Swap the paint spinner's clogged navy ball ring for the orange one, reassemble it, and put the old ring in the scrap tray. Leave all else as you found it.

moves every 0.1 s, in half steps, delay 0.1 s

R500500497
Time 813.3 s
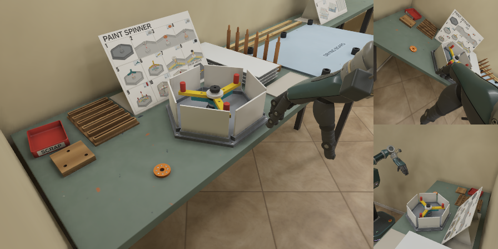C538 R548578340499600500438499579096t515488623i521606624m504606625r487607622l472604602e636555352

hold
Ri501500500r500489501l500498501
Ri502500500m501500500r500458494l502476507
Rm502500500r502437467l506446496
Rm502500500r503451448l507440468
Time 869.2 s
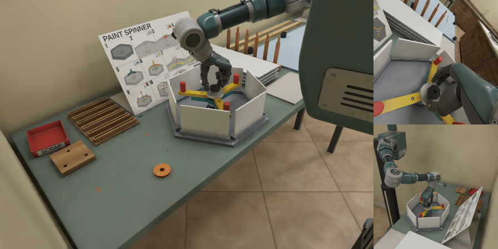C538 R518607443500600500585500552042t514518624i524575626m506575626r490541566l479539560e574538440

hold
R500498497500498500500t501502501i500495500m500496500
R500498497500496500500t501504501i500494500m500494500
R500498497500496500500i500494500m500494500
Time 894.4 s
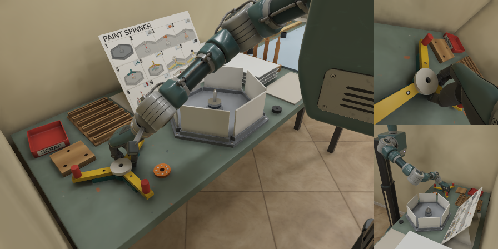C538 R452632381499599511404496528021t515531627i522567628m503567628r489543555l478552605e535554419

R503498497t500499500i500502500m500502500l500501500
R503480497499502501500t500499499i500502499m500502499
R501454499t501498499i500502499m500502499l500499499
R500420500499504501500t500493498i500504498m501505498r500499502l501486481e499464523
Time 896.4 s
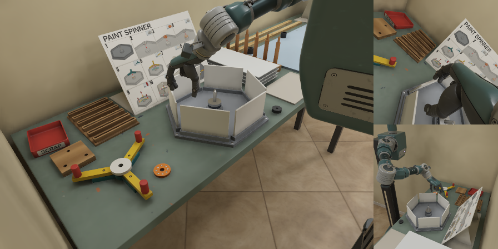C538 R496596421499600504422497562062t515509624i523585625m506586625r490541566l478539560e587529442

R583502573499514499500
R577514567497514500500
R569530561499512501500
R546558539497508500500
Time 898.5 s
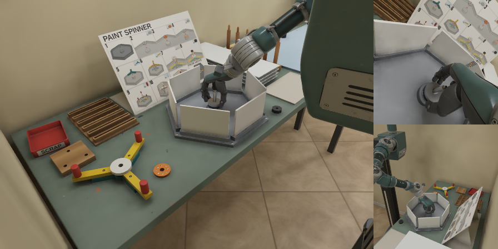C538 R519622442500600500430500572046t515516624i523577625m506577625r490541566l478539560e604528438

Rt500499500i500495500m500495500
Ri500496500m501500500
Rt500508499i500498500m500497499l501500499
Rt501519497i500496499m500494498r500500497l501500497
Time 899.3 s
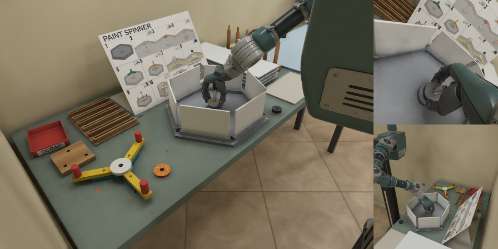C538 R519622442500600500430500572039t515520624i524572625m507574625r490541562l479539556e604528438

Rr500500497l500500498
Rl500500498
Rt502523494r500501497l500500498
hold
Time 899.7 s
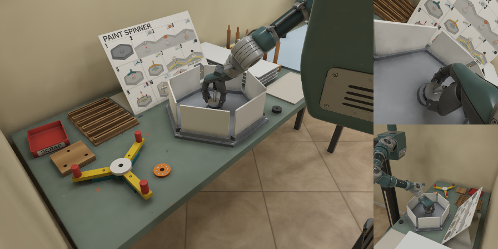C538 R519622442500600500430500572038t515519624i524571625m507573625r491540559l479539554e604528438

R500498497l500501499
R500492497r499501499l500501499
R500482497
R500466497
R502454496t503523494r500501499l500501499
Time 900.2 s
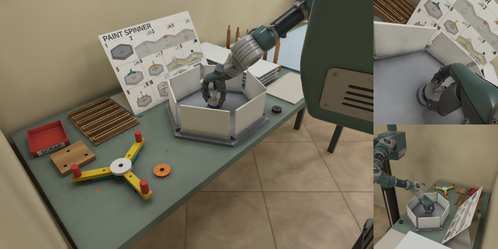C538 R519620442500600500430500572038t515519624i524571626m507573625r490542557l479540552e605528438

R500442497
R502432496500502500500
R509420497500512500500
R521418499500524500500
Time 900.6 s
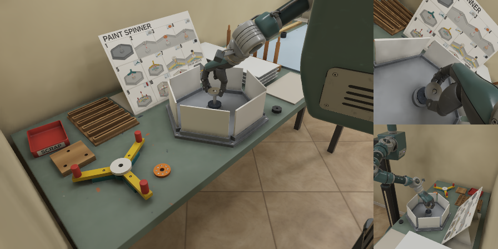C538 R519609442500600500431500572038t516520624i524572626m507573625r490543556l478541551e609523437

R551436499500532500500
R585462497499536499500
R608484497499536499500
R612494499500536500500
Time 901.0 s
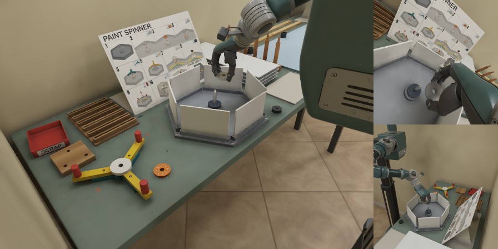C538 R529597442500600500447500585038t516520624i524572626m507573625r490543556l478541551e618517434

R612500499500534500500
R609500499500534497500e567460448
R609500499500532497500
R606502499500532500500
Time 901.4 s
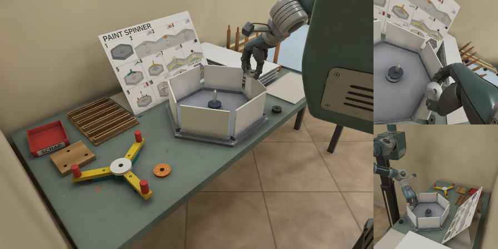C538 R552596443500600500470500595038t516520624i524572626m507573625r490543556l478541551e632508424

R599520497500530500500
R581540498500526500500
R550566500499516499500
R520580501
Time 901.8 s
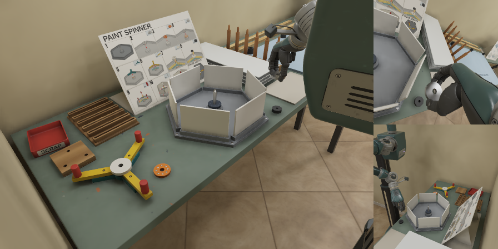C538 R572600443499600500491500600038t516520624i524572626m507573625r490543556l478541551e640501415

R501574499
R497554497
R499528496
hold
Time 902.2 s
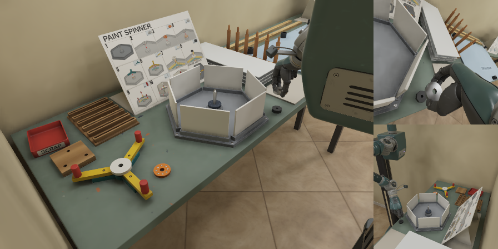C538 R575615443500600500493500600038t516520624i524572626m507573625r490543556l478541551e634507422

hold
R500498497
R499502499
R499518499
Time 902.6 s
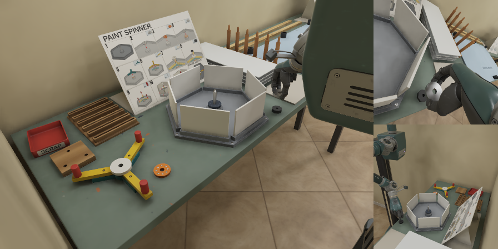C538 R575616443500600500493500600038t516520624i524572626m507573625r490543556l478541551e633508423

R499536496t503523495i497488497
R499548496
R499552496
R500544497
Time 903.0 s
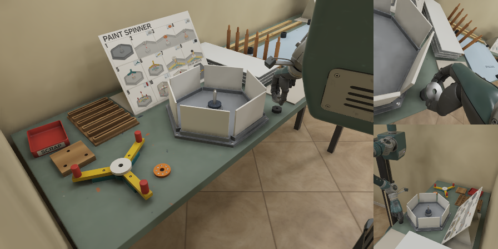C538 R575622443500600500493500600038t517519624i523572625m507573625r490543556l478541551e629511426

R500532497
R500514497501502499500
hold
R500498497t501523494i499489497m500489497
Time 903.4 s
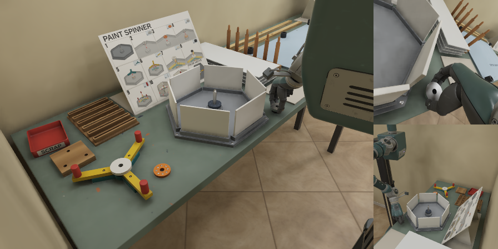C538 R575630443500600500493500600038t517519624i523572625m506573625r490543556l478541551e625516430

hold
hold
R500502497
R500504497
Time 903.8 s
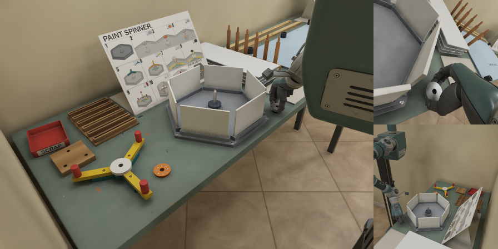C538 R575630443500600500494500600038t517519624i523572625m507573625r490543556l478541551e624516430

R500498497t500523495
hold
hold
hold
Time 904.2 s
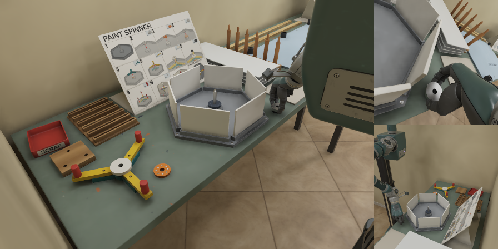C538 R575630442500600500494500600038t516519624i523572625m507573625r490543556l478541551e624516430

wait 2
Rt502522495
R499500499500498500500t501511498i499495499m500495499
R499500499500496500500t500499500i500501500m500500501
R500500497500494500500m500501500
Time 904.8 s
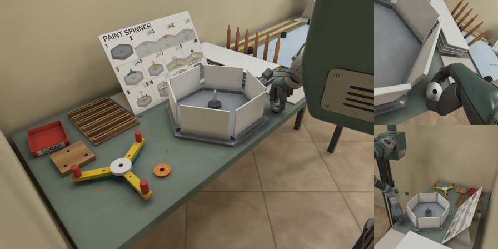C538 R575630443500600500493500600039t515518624i523572625m507573626r490543556l478541551e624516430

R500496497t500499500i500502500m500502500
R501476499500498500500t500499500i500502500m500502499
R500450500500498500500t500497500i500503500m500503500
R500418497501490501500t500493500i500509500m500508500r500498503l501498502
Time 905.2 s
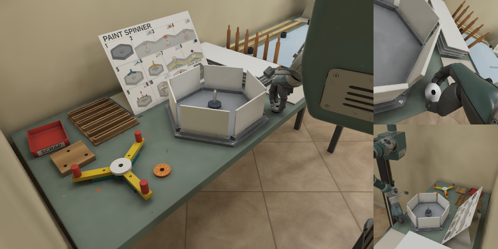C538 R575627443500600500490500600044t515516624i524574625m507576625r490543556l478541551e626515429

R499396496501480501500t500492500i500510500m500509500r500498506l501498505
R497386497500474500500t500495500r500498506l500498505
R484390498500472500500r500500502
R452416499501470501500r500500502l500500502
